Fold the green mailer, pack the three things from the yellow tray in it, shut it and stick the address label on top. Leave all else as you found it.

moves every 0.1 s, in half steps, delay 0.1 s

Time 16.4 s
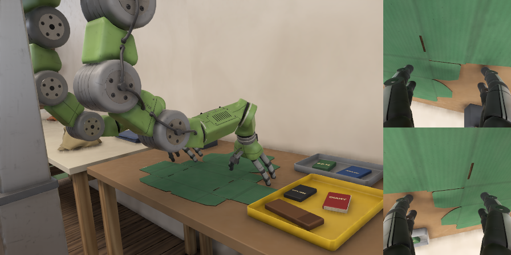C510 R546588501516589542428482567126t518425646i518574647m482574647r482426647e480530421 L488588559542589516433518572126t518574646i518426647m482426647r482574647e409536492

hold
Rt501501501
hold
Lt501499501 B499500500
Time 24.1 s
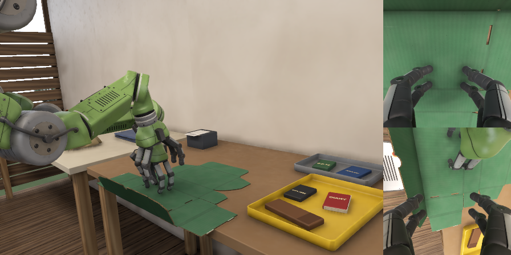C510 R474566459520597517573474563095t518444646i518555647m482555647r482445647e424521384 L464592494501600500434500575056t518536647i518464646m482462647r482536647e392526466

R501500503 Lm500502500
R503502503
hold
Lm500503500
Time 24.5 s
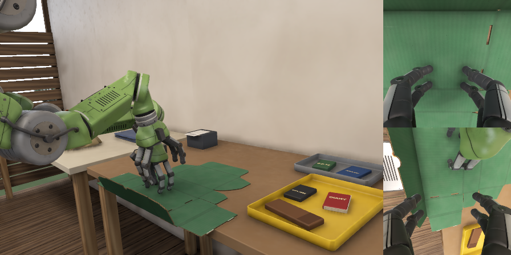C510 R474566460520597517573474563100t518442646i518558647m482558646r482442647e424521384 L464592494501600500434500575056t518536647i518465646m482462647r482536647e392526466

hold
hold
R497498501496474501500t500508500i500495500m500494500r500505500 L490470499496496505500i500494502
R495498503489446501500t500514500i500489500m500488500r500511500 L488424505492488506500m500502500
R492496504487434500500i500488500m500487500r500512500 L491412522486470506500i500500499m500501500
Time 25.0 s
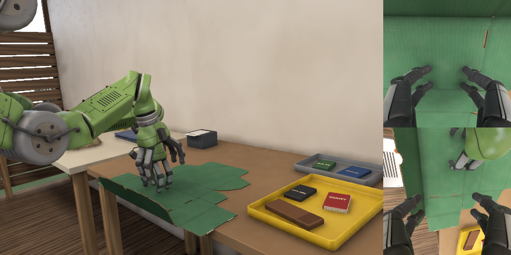C510 R474567460517597517564476573093t518447647i518555647m482555646r482445647e424522384 L463588494499600498432501574060t518536647i518460648m482464647r482536647e392525466

R489494503487434500500i500488500m500487500r500512500 L481442534474450511500i500504499m500499500
R487494500487436502500i500488500m500487500r500512500 L477470541467440513500i500504499m500499500r500500499
R491496503487436502500t500502500i500488500m500489500r500512500 L478488543465436512500
R492498504489434503500t500505500i500495500m500495500r500505500 L477498545467436513500
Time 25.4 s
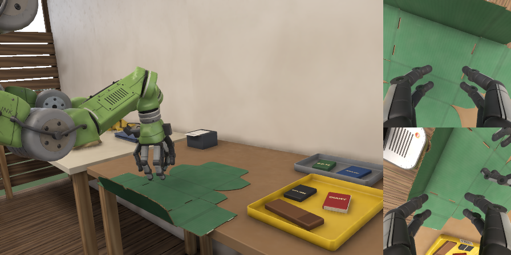C510 R472566460509599514523484596068t518456646i518540647m482539646r482460647e426521387 L460578500497598479411507544057t518536647i518463647m482464647r482535647e395516473

R491496503489434501500t500508500i500495500m500496500r500505500 L477498545467438513500
R491496501487434500500t500502500i500495499m500496500r500505499 L477498541467438513500
R491496501487434500500t500511498i500480496m500480496r500520496 L475498540467438511500
R491498501487436502500t500504500i500499500m500499500r500501500e508494515 L475498540467438511500e484496551
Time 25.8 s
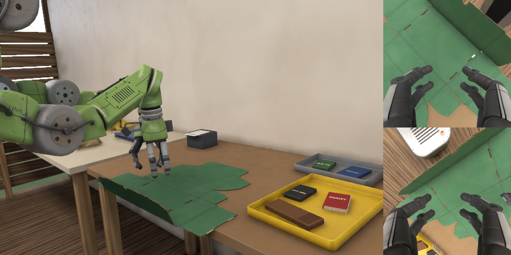C510 R471565461503600508475493597054t518462646i518532646m482532646r482468646e428520391 L456577509504589455400503498057t518536647i518463647m482464647r482536646e396509485

R490506505487438502500t500510499i500491498m500491498r500509498e507492513 L475498540467438511500e479510548
R496536518489448501500t500499501i500509502m500509502r500491502e506492514 L475498540467438511500e474514542
R504562526494464500500e507492517 L475498538467438511500e470514537
R505550518496482501500 L475498538467438511500e467512532
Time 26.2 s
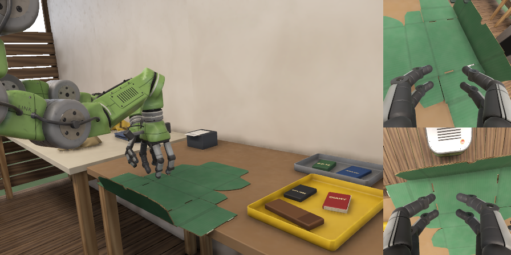C510 R470570464500600501438500579043t518469646i518528646m482528646r482472646e431518396 L451577517521577440411489455057t518536647i518463647m482464647r482536646e391510495

R502520507i500503500r500497500e505498510 L475498538467438511500e463514524
L474498536467438511500e461516517
L475498534467436511500e459514510
L475498534467438511500e460512502
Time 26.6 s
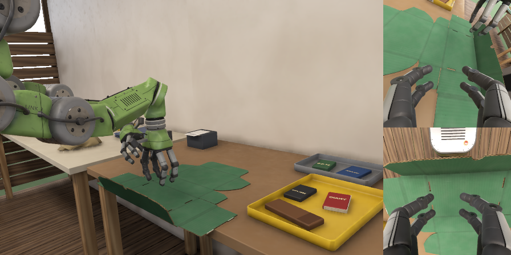C510 R470575466500600499435501576050t518467647i518533647m482532647r482467647e432517399 L447576526544565437441468426057t518536647i518463647m482464647r482536646e384513500

L475498534467438511500e460520494
L477500535467438511500e459528483
L479498533469442511500
L486498519481462507500
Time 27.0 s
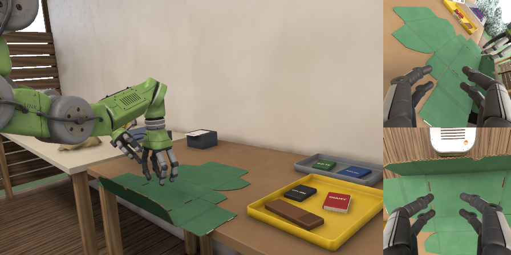C510 R470575466500600499435501576050t518467647i518533646m482533647r482467646e432517399 L442576534565555448482445419057t518536647i518463647m482464647r482536646e375517499

L494498505493486502500
hold
hold
hold
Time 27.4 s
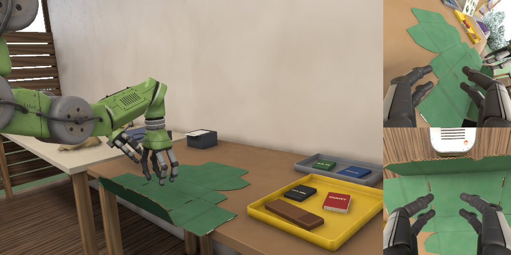C510 R470575465500600499435501576050t518467647i518533646m482533647r482467646e432517399 L441576536570553452492440421057t518536647i518463647m482464647r482536646e372518497

hold
R497498495
L501496496
R499498496
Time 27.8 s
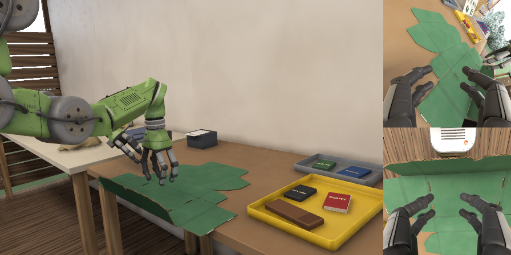C510 R470574465500600499435501576050t518467647i518533646m482533647r482467646e432517398 L441576536570553452492440421057t518536647i518463647m482464647r482536646e372518497

hold
hold
hold
R499556497500496500500
R501604498500492500500
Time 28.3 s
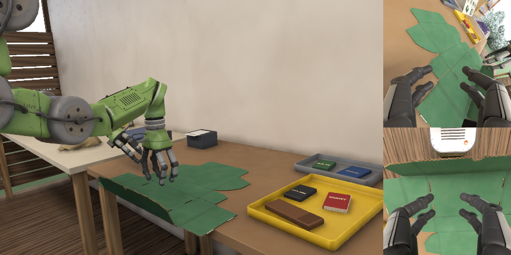C510 R470575465500600500435500576050t518467647i518533646m482533647r482467646e432517398 L442575536570553452492440420057t518536647i518463647m482464647r482536646e372518497

R499598496
R501558498
R499536497
R499528497503500497500
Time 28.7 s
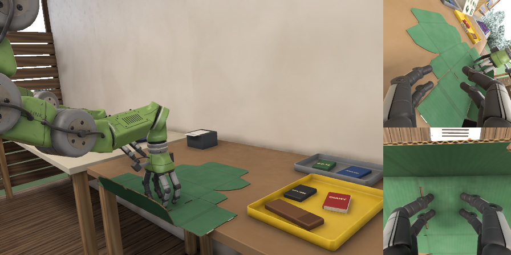C510 R470592465500600499432501573050t518467647i518533646m482532646r482467646e432523399 L442576536570553452492440420057t518536647i518463647m482464647r482536646e372518497

R496526492510500488500
R497526491519500479500m500502501 L503504499
R497526491522500476500r500501501 L508518496500498500500
R497526491522500476500i500501502m500503501 L513532492499496497500
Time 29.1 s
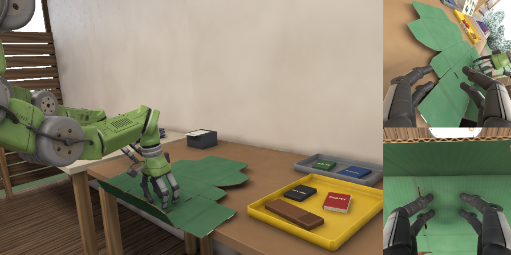C510 R470593465511599510432500573050t518467646i518533646m482532646r482466646e428526393 L441576535570553452491440420057t518536647i518463647m482464647r482536646e372518497

R498526493522500478500 L516540488497494497500
R500526494519500479500t500500501i500501502 L519536487497494497500
R501524496512500487500m500503501 L533522468
L552508449
